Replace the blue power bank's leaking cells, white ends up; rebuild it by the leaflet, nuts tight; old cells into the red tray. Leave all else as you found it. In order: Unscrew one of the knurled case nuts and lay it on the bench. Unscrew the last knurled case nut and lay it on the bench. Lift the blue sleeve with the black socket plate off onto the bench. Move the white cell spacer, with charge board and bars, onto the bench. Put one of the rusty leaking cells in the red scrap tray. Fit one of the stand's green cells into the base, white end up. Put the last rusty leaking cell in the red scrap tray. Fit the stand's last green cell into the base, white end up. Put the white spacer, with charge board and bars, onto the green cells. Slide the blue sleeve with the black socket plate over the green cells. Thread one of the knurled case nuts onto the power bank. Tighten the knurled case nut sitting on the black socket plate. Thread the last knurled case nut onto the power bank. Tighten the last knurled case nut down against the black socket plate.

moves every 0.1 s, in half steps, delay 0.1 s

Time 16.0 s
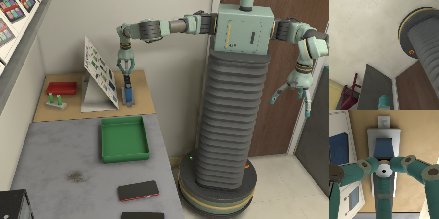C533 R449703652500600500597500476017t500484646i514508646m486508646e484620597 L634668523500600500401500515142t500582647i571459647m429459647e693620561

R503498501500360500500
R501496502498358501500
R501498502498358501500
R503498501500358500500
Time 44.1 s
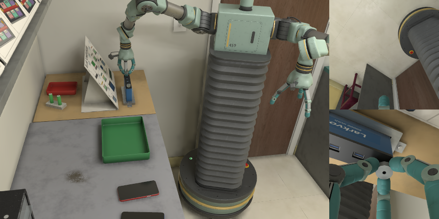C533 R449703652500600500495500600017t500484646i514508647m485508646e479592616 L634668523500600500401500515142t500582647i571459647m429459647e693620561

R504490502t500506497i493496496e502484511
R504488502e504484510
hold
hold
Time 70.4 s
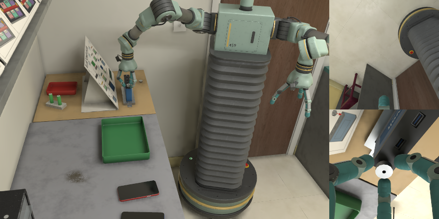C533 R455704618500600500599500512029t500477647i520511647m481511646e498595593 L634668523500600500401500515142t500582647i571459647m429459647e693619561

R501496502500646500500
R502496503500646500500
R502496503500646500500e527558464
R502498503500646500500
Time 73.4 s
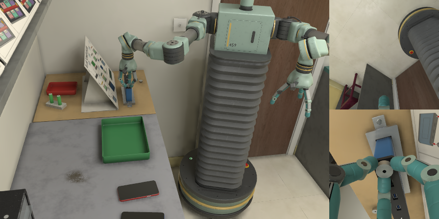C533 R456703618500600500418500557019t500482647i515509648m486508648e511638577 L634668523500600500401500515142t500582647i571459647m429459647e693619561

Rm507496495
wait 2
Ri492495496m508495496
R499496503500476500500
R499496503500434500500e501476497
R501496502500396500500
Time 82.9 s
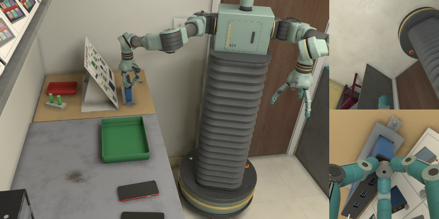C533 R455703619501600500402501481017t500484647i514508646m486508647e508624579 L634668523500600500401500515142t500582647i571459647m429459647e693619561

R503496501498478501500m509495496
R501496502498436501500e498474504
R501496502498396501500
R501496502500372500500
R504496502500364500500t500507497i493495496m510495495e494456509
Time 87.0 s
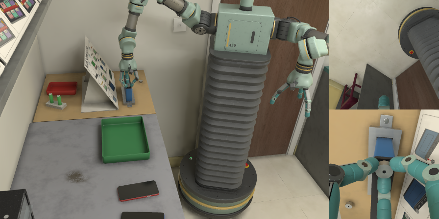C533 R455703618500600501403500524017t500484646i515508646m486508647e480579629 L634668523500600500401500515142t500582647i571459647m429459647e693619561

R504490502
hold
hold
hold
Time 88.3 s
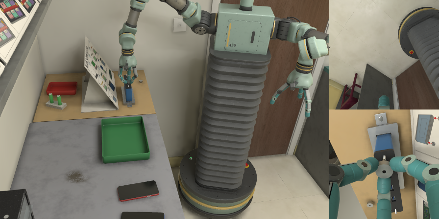C533 R456698619500600500415500553017t500484646i515508646m486508647e484575627 L634668523500600500401500515142t500582647i571459647m429459647e693619561

R505486508500548500500
R506486510500548500500
R506488510500548500500
R508488509500548500500
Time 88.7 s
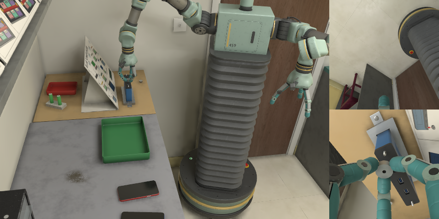C533 R456696620500600500433500574017t500484646i515508646m486508647e487573625 L634668523500600500401500515142t500582647i571459647m429459647e693619561

R509490511500548500500
R509492511500548500500
R510494512500548500500
R510494515500548500500
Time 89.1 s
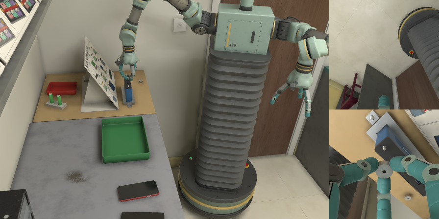C533 R457695621500600500456500590017t500484646i515508646m486508647e488572624 L634668523500600500401500515142t500582647i571459647m429459647e693619561

R511496517500548500500
R512498519501548502500t500507497i493496497m506495497
R513500518501548502500e508504483
R515502519499548503500e506504484
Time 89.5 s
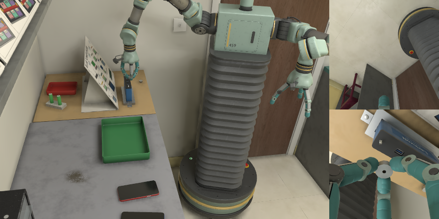C533 R458694623501600500482500598017t500484646i515508646m486508647e489572623 L634668523500600500401500515142t500582647i571459647m429459647e693619561

R513502520498548501500e504504488
R514504522500548500500e501506490
R514504522500548500500e500506493
R517506523500548500500e498506494
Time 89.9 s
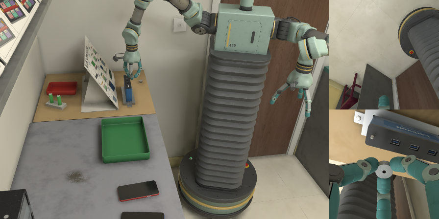C533 R460695626500600500509500600017t500484646i514508646m486508647e490572622 L634668523500600500401500515142t500582647i571459647m429459647e693619561

R517506523500548500500
R516504521500548500500
R516504521500548500500
R516504521500548500500
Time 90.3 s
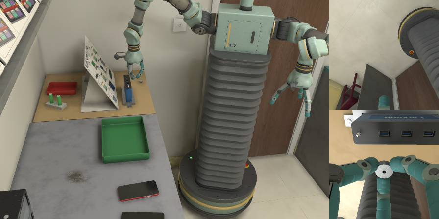C533 R463697629500600500536500593017t500484646i514508646m486508647e489573622 L634668523500600500401500515142t500582647i571459647m429459647e693619561

R514506522500548500500
R515506524500548500500
R515506524500548500500
R516504521498548501500
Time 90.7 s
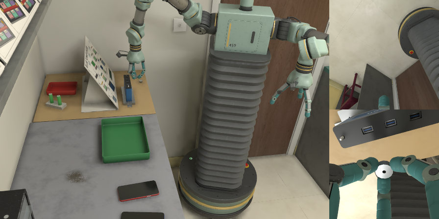C533 R465698632500600500560500580017t500484646i514508646m486508647e488573623 L634668523500600500401500515142t500582647i571459647m429459647e693619561

R516504521498548501500
R516504521500548500500
R517506523500548500500
R517506523500548500500e495508496
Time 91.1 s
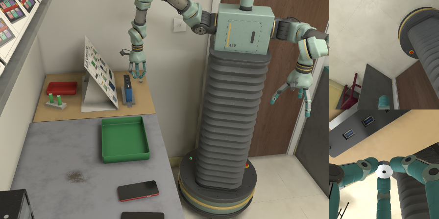C533 R467699636500600500579500561017t500484646i514508646m486508647e487573626 L634668523500600500401500515142t500582647i571459647m429459647e693619561

R516506521500548500500e493508500
R514506522500548500500e493508500
R516508521500548500500e490510504
R515512519500548500500
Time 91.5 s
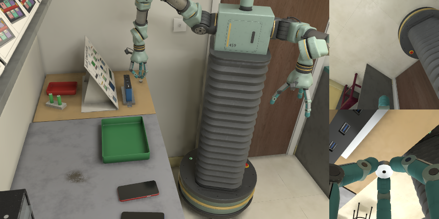C533 R469700639500600500593500537017t500484646i514508646m486508647e485574627 L634668523500600500401500515142t500582647i571459647m429459647e693619561

R513514518500548500500
R511516517500548500500
R511518517500548500500
R511522514500548500500e485526491
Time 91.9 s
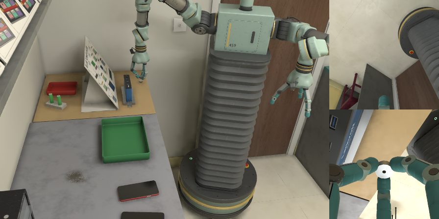C533 R471703641500600500600500510017t500484646i514508646m486508647e483576628 L634668523500600500401500515142t500582647i571459647m429459647e693619561

R510524512500548500500e485528488
R509528511500548500500e483532487
R509528511498548501500e483534485
R509530511499548503500e481536486
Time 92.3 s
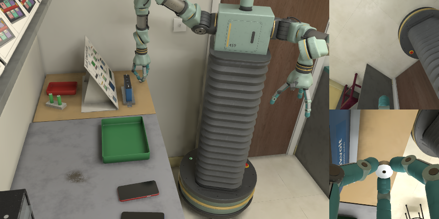C533 R472707643500600500598500482017t500484646i514508646m486508647e480581626 L634668523500600500401500515142t500582647i571459647m429459647e693619561

R506532510501548502500e483538487
R505534508500548500500
R504536507500548500500
R506536506498548501500
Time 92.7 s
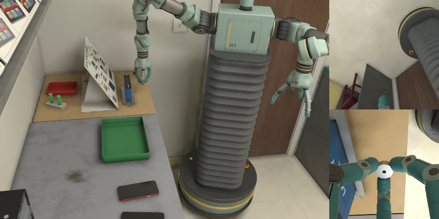C533 R473713645500600500590500456017t500484646i514508646m486508647e477587625 L634668523500600500401500515142t500582647i571459647m429459647e693619561

R505538504498548501500
R504540507500548500500
R503542505500548500500e477542505
R502540503500542500500e480540506
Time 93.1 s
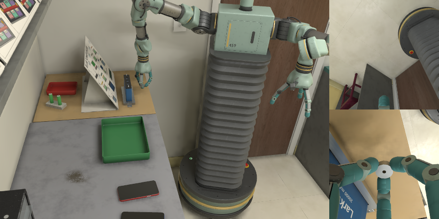C533 R473719645499600500575500433017t500484646i514508646m486508647e474594623 L634668523500600500401500515142t500582647i571459647m429459647e693619561

R504536502500534500500
R504532502
R504526502498510501500
R502516503
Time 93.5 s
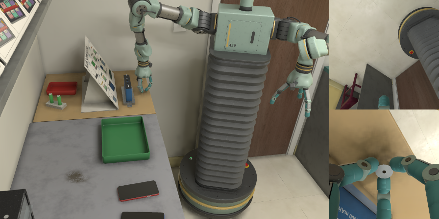C533 R473726645500600500559500419017t500484646i514508646m486508647e471601624 L634668523500600500401500515142t500582647i571459647m429459647e693620561

Ri493495496m507496497
hold
hold
Rt500505498i495497498m505497498
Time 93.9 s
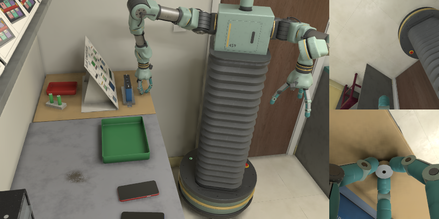C533 R473729645499600499558500419017t500484646i514508646m486508647e470603624 L634668523500600500401500515142t500582647i571459647m429459647e693620561

R503498501t500502499i498499499m502499499
Rt500499500i501500500m499500500
Rt500498500i502501500m498501500
Rt500497500i503502500m497502500
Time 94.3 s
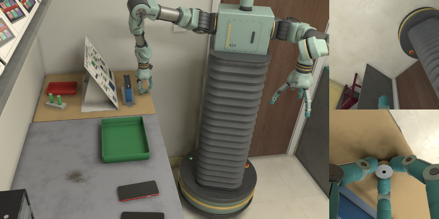C533 R473729645499600499558500419019t500483646i515508646m485508647e470603624 L634668523500600500401500515142t500582647i571459647m429459647e693619561

Rt500496500i504502500m496502500
R501498502t500488500i510506500m488507500
Rt500481500i517510500m479512499
Rt500478500i519511500m472516497
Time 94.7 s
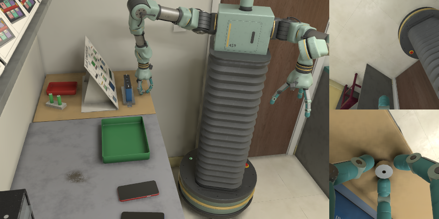C533 R473729645499600499558500419035t500474646i522512646m478512647e470603623 L634668523500600500401500515142t500582647i571459647m429459647e693620561

Rm475515497
Ri508505500m491505500
Rt500497500i504503500m502499501
Rm507496502
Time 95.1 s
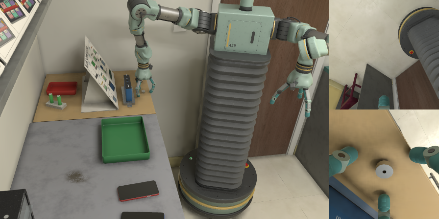C533 R473729645499600499558500419078t500456646i538522646m455526645e470603624 L634668523500600500401500515142t500582647i571459647m429459647e693620561

hold
hold
hold
R502494503
R502476503
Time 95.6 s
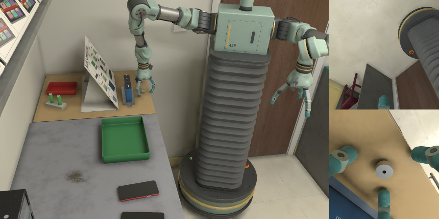C533 R473729645499600499558500419074t500455647i539523646m461523647e470604624 L634668523500600500401500515142t500582647i571459647m429459647e693620561

R502454503500498500500
R501426502500492500500e523420521
R502406499500482500500e532396536
R499386498500472500500
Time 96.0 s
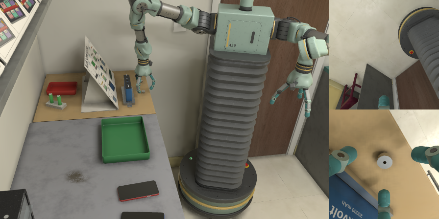C533 R473721645499600499560500420074t500455647i539523646m461522647e472597625 L634668523500600500401500515142t500582647i571459647m429459647e693619561

R496380498500466500500
R486396497500464500500
R477420498501464502500e520422662
R472442497501464502500e512454632
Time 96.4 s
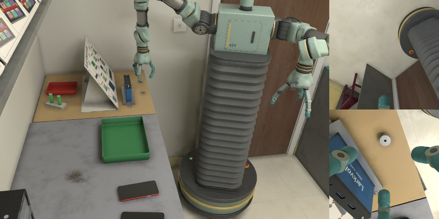C533 R472703644500600499574499433074t500455647i539523646m461522647e479576639 L634668523500600500401500515142t500582647i571459647m429459647e693619561

R470452493503462501500e514470574
R459470484502446499500e505490527
R441490471502426499500e488512507
R429506467499410498500e474532504
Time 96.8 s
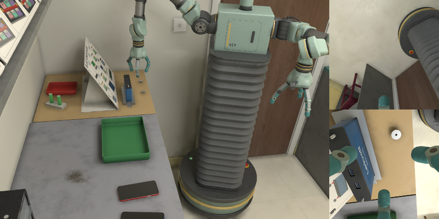C533 R466696643499600500588501453074t500455647i539523646m461522647e481570656 L634668523500600500401500515142t500582647i571459647m429459647e693619561

R429512469500404500500e470538505
R438512477500414500500e473534503
R453508485500428500500e478530499
R470504490500452500500
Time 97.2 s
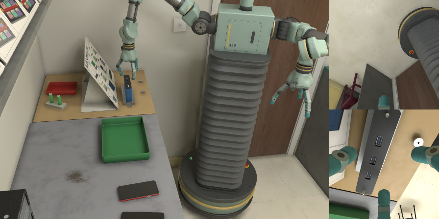C533 R454699638500600500600500502074t500455647i539523646m461522647e476575658 L634668523500600500401500515142t500582647i571459647m429459647e693619561

hold
hold
hold
hold
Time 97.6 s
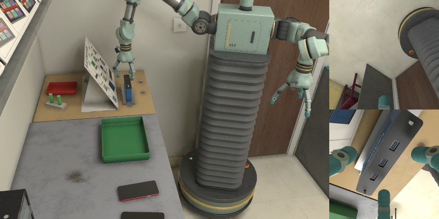C533 R451699637500600500598500517074t500455647i539523646m461522647e475577658 L634668523500600500401500515142t500582647i571459647m429459647e693620561

hold
Rt500506500i506503500m494504500
Rt500505501
Rt500505501i506503500m494504500
Rt500505501i506503500m494503500
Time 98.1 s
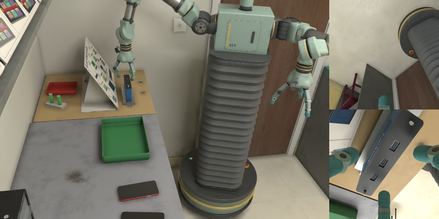C533 R451699637500600500598500517077t500459647i542525646m457525647e475577658 L634668523500600500401500515142t500582647i571459647m429459647e693619561

Rt500506500i506503500m494503500
Rt500507500i506503500m494503500
Rt500507499i505503500m495503500
Rt500507499m496503500
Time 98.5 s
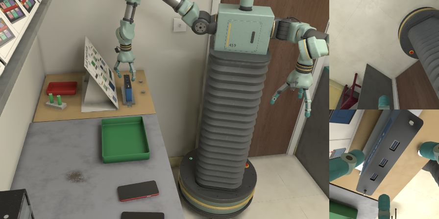C533 R451699637500600500598500517083t500465647i549528646m451528647e475577658 L634668523500600500401500515142t500582647i571459647m429459647e693619561

Rt500506499i503502500m497502500
hold
hold
R503514501498498501500
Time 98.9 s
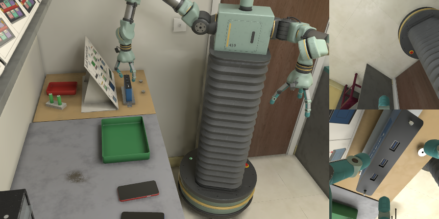C533 R451699637500600500598500517084t500473646i553530646m447531647e475577658 L634668523500600500401500515142t500582647i571459647m429459647e693619561

R501530502
R501546502
R501548502
R501548502
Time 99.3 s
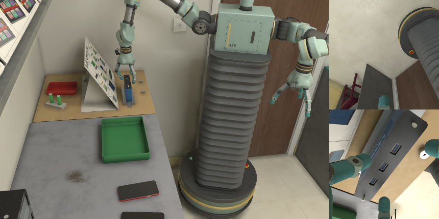C533 R451704637500600500598500518084t500473646i553530646m447531647e473580657 L634668523500600500401500515142t500582647i571459647m429459647e693619561

R502542503
R504528502
hold
R504502502
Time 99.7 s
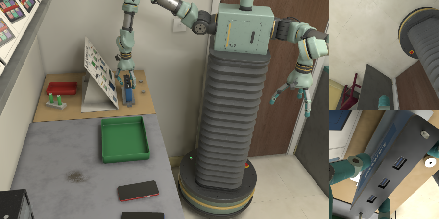C533 R451711636500600500598500518084t500473646i553530646m447531647e469586654 L634668523500600500401500515142t500582647i571459647m429459647e693620561

hold
hold
hold
Rt500502501i495497500m505497500
hold
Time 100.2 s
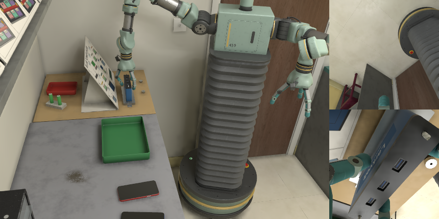C533 R451712636500600500598500518084t500473646i553530646m447531647e469587653 L634668523500600500401500515142t500582647i571459647m429459647e693619561

Rt500502501i495497500
Rt500503500i495497500m505497500
Rt500504500i495497500m505497500
Rt500504500i495497500m505497500
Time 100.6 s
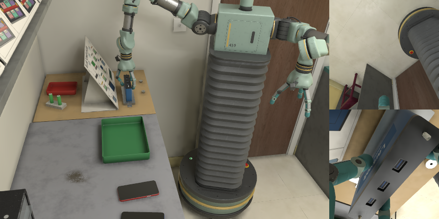C533 R451712636500600500598500518073t500476647i547527646m453527647e469587653 L634668523500600500401500515142t500582647i571459647m429459647e693619561

Rt500504500i495497500m505497500
Rt500504499m505497500
Rt500506499i495497500m505497500
Rt500507498m504497500
Ri496496500m504496500
Rt500508497m503495500
